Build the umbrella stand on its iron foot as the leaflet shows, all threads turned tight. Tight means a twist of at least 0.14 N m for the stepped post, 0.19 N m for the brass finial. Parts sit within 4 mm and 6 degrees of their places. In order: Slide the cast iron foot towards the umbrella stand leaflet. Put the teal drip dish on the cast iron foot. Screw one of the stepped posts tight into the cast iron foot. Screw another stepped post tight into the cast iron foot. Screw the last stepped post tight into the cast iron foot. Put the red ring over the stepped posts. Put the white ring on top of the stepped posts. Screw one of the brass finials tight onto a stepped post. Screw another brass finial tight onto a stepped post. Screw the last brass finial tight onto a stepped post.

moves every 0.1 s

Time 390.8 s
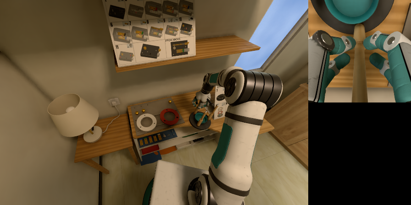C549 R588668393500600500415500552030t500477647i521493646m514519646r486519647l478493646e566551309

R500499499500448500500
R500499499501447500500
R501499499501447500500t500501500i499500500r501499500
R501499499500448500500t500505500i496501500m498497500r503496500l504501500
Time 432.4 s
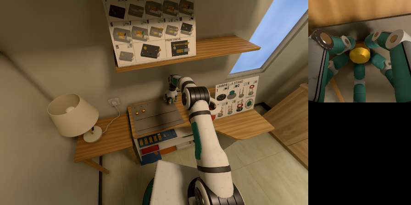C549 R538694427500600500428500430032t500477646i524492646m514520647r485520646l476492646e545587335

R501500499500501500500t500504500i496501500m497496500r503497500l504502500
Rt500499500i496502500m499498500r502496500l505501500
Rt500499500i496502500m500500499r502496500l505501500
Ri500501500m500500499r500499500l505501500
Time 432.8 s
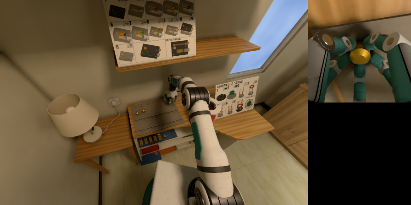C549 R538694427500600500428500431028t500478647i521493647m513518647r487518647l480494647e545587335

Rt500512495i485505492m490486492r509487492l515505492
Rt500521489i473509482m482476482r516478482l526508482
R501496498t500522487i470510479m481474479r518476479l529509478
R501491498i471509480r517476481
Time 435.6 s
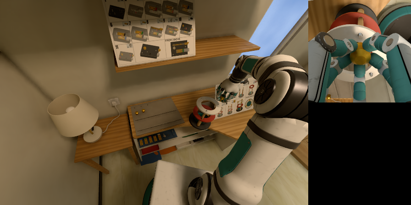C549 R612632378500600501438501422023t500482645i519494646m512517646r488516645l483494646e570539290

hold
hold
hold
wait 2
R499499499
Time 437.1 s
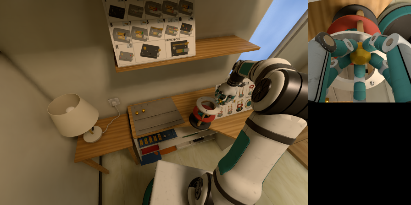C549 R612639379500600500438500422023t500482645i519494646m512517646r488516645l483494646e571540293

hold
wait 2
R500499499
hold
R501500499
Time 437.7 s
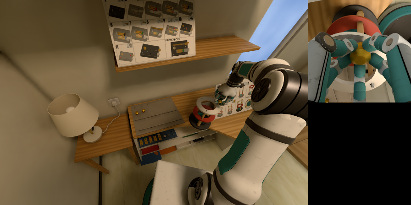C549 R612640379500600500438500422023t500482645i519494646m512517646r488516645l482495646e571541293

R501502499
R501503499
R500502499
R500501499
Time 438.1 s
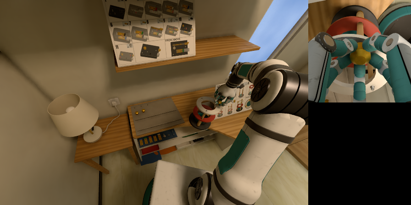C549 R613642379500600500438500422023t500482645i519494646m512517646r488516645l482495646e572541293

R500501499
hold
hold
R500501499500522500500
R500501499500544500500
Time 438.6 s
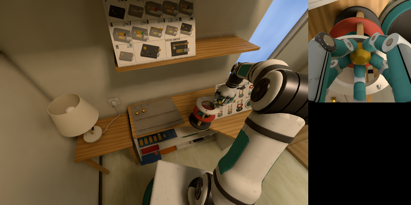C549 R613642379500600500422500437023t500482645i519494646m512517646r489516645l482495646e572541294

R500500499500553500500
R500500499500554500500
R500500499501553500500
R500500499501553500500m475466465r522470471
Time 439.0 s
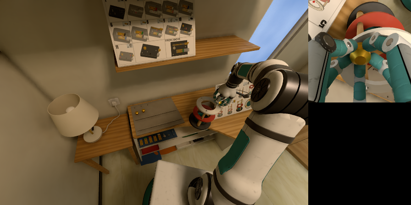C549 R613642379500600500401500512023t500481645i519494646m512517646r489516645l482495646e571541293

R500500499500553501500
R500500499500553501500
R500500500500553500500
R500500500500552500500
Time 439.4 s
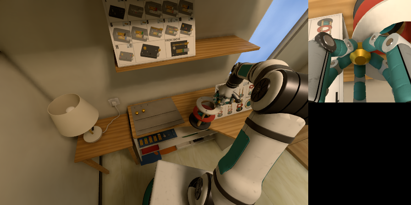C549 R613642379500600500440500580023t500481645i519494646m512517646r489516645l482495646e572541294

R499500500500552500500
R500500500500553500500
R500500500501553500500
R500500500501553500500
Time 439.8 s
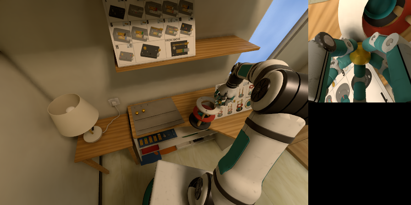C549 R613642379500600500514500599023t500481645i519494646m512516646r489516645l482495646e572541294

R500500500500552500500
R500500501500552500500
R500500501501553500500
R500500500501553500500i464512470l535512470
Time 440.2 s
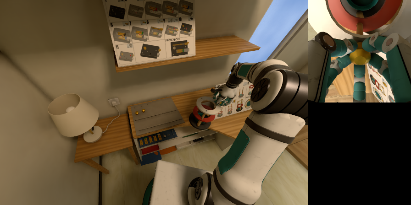C549 R613642379500600500581500559023t500481645i519494646m511517646r488516645l482495646e572541294

R500500501500553500500
R501500501500553500500
R501500500501552500500
R501500500501552500500
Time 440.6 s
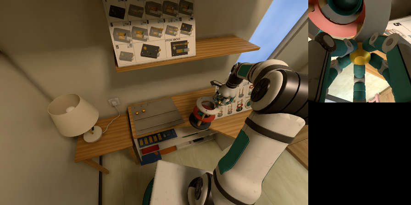C549 R613642379500600500599500484023t500481645i519494645m511517646r488516645l482494646e572541294

R501500500500553500500
R501500500500553500500
R501500500501553500500
R501500500501553500500
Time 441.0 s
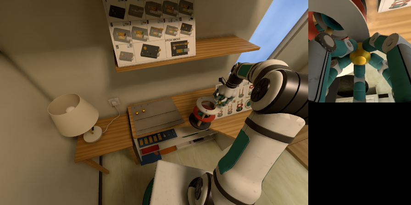C549 R613642379500600500557500418023t500481645i519494645m511517646r488516645l482495646e572541294

R501500500500552500500t499525483i467511474m477468469r521472475l533511474
R501500500500552500500t500512494i483506491m488483489r511486491l516506491
R501500499500553500500t500499500i499500500m500499500r500499500l501500500
R501500499500539500500i500499500m501500500r499500500l499500500
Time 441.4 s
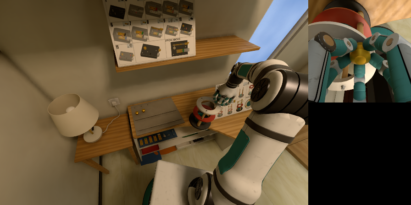C549 R613642379500600500484500401026t500480646i520494646m512518647r487517646l481494647e572541294

R500499498500517500500i500500499r500500499
R500499498501490500500t500500499i500500499m500500499r500500499l500500499
R500499498501465500500t500499499i501500499m500501499r499500499l500499499
R500499498500451500500t500494500i505498500m503504500r497504500l494498500
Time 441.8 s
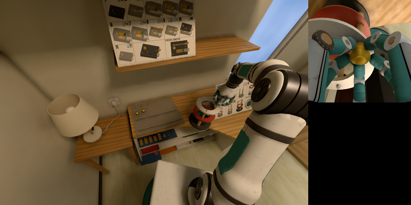C549 R612642378500600500511500401029t500478645i522493646m513519646r486518646l479493646e571541293

R500499499500447500500t500491500i508497500m505506500r495507500l491497499
R500499499500447500500t500492501r497506501l492497500
R500499499500448500500t500496501i504499501l496499501
R500499499501448500500m501501501
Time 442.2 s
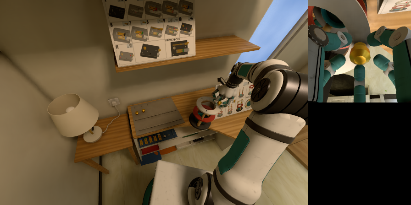C549 R612642378500600500578500438044t500470646i529491646m517525646r483524646l471491647e571541293

R500499499501447500500
R501499498500447499500
R501500499500448499500
R500500499500448500500
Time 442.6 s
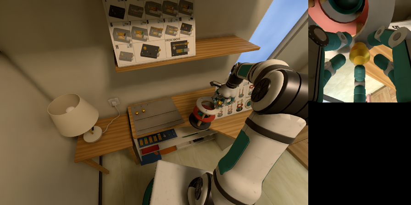C549 R613642378500600500599500513044t500470646i529491647m518525647r483524647l471491647e571541293

R500499499500447500500
R500499499500447500500
R500499499500448500500
R500499499500448500500
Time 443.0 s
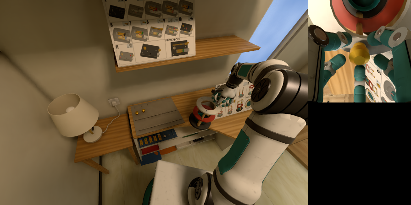C549 R612642378500600500561500580044t500470647i529491647m518525647r483524647l471491647e571541293

R500499499500447500500
R500499499500447500500
R500499499500448500500
R501499499500448500500
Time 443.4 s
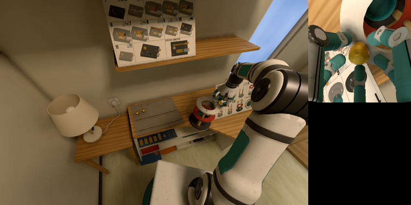C549 R612642378500600500486500599044t500470647i529491647m518525647r483524647l471491647e571541293

R501499499500447500500
R500499498500447499500
R500499498500448499500
R500499499500448500500
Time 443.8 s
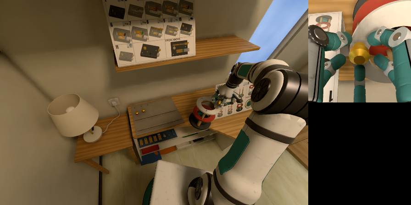C549 R613642378500600500419500559044t500470646i529491647m518525647r483524647l471491647e571541293

R500500499500447500500
R500500499500447500500
R500499499501448500500t500503500i497501500m498496500r502497500l504501500
R500499499501448500500t500505500i495501500m497495500r503496500l506502500
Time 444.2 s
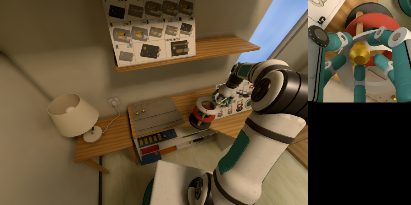C549 R613642378500600500401500484041t500471647i528491647m517523647r483523647l473491647e571541293

R500499499500447500500t500505500i495501500m496495500r503496500
R500499499500447500500t500505500i495502500m496495500r503496500l506502500
R500499499500454500500t500505500i495502500m496495500r503496500l506502500
R500499498500474500500t500505500i495502500m496495499r503496500l506502499
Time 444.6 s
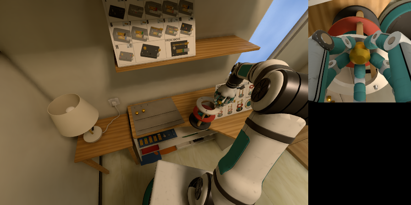C549 R612642378500600500436500423029t500478647i522493647m513518648r487518647l479494648e571541293

R500499499t500505500i494502500m498497499r503496500l506502499
Rt500500499i499500499m500499499r503495500l502500499
Rt500508496i487504493m492488493r507490494l513504493
R500500499500506500500t500520488i472508481m483475481r516478482l528509481
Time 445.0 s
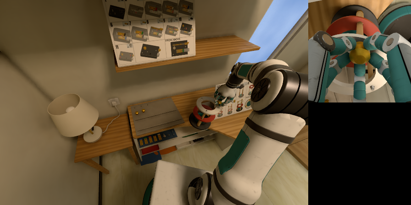C549 R612642378499600500437500423025t500479646i520494647m512517647r489516647l481493647e571541293

R501499499500526500500t500529480i461512468m476466467r523469468l539514467
R501498499500545500500t500530479i461513467m476466466r523468467l539513466
R500498499500552500500t500529480r522468468
R500498498500552500500m475467466
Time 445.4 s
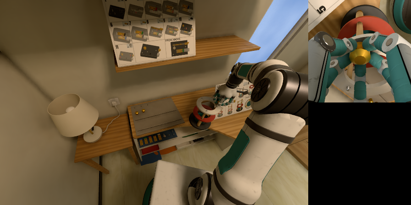C549 R612642378499600500403499477023t500480646i519494646m512516646r490516646l482495646e571541293

R500498498500552500500l538511467
R500498498500553500500
R500498498500553500500
R500498499500553500500
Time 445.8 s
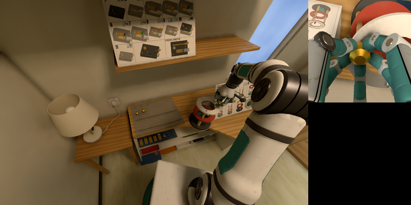C549 R612642378500600500415500553023t500480646i519494646m511516646r490516646l482494646e571541293

R500498499500553500500
R500498498500553500500
R500498498500552500500
R499498499500552500500
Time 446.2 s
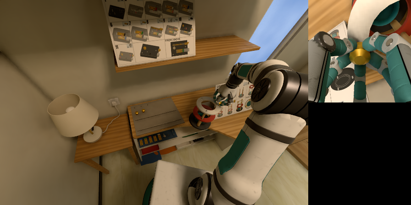C549 R613642378500600500478500598023t500480646i519494646m511516646r490516646l482494646e571541293

R499497499500553500500
R499497499500553501500
R499497499500553501500
R499497499500553500500
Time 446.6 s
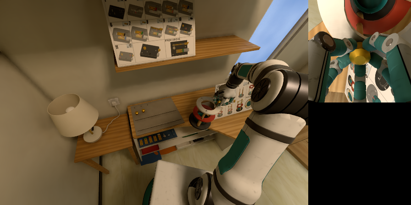C549 R612642378500600500555500584023t500480646i519494646m511516646r490516646l482494646e571541293

R499497499500552500500
R499497499500552500500
R499497499500553500500
R499497499501553500500
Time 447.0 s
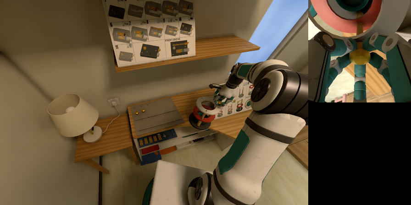C549 R612642378500600500598500520023t500480646i519494646m511516646r490516646l482494646e571541293

R500497499501553500500
R500497500500553501500
R500497500500553501500
R500497499500552500500i462514468m475467467r521467468l539510468
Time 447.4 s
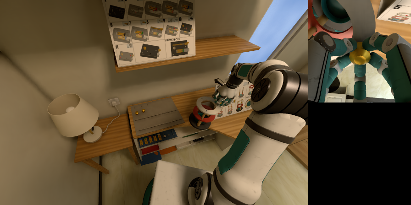C549 R612642378500600500582500443023t500480646i519494646m511516646r490516646l482494646e571541293

R500497499500552500500
R500497500500553500500
R500497499501553500500t500523485i468512475m479472475r518472475l533509475
R500497499501553500500t500509496i486505493m491488493r508488493l514504493
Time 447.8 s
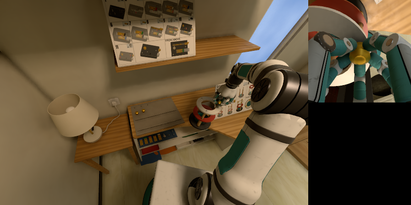C549 R612642378500600500518500402023t500480646i519494646m511516646r489515646l482494646e571541293

R500497499500551500500t500499500i500500501m500499500r501500500l501500500
R500498499500534500500i501500500m501500500r500501500l500500499
Rt500500499m500500499r500500499l500500499
R500500499500485500500t500500499i500500499m500500499r500500499l500500499
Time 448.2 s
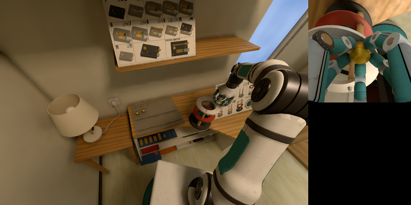C549 R612642378500600500481500402028t500478646i522493647m513518647r488518647l480493647e571541293

R500500499500461500500t500498499i502500499m500502499r499501499l499499499
R500499499500450500500t500493500i506498499m504506499r496506499l493498499
R500499499500448500500t500491500i508497499m506507499r494508499l490497499
R500499499500447500500t500495501i505498500m504505500r495506500l493498500
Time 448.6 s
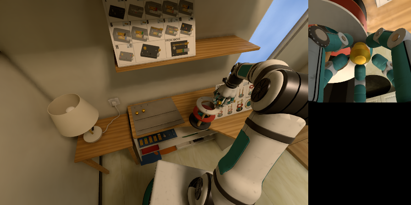C549 R612642378500600500552500414042t500470646i527491646m517523646r484523646l473491646e571541293

R500500499500447500500r497502501
R501499498500447500500l499500501
R501499498500447500500l500500501
R500499499500448500500
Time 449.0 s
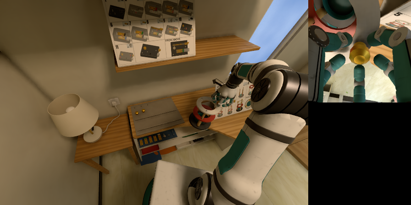C549 R613642378500600500597500478044t500470646i529491646m518525646r482524647l471491647e571541293

R500499499500448500500
R500499499500447500500
R500499499500447500500
R500499499500448500500
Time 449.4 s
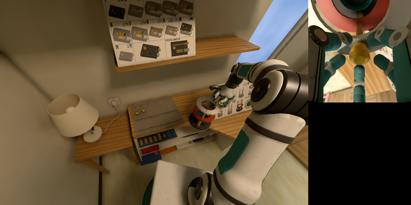C549 R612642378500600500584500554044t500470646i529491646m518525646r482524647l471491647e571541293

R500499499500448500500
R500499499500447500500
R500499499500447500500
R500499499500448500500
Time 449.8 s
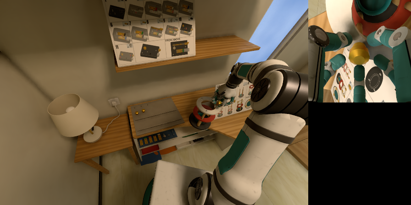C549 R612642378500600500520500598044t500470646i529491646m518525646r482524647l471491647e571541293

R501499499500448500500
R501500499500447500500
R500500499500447500500
R500499498500448500500
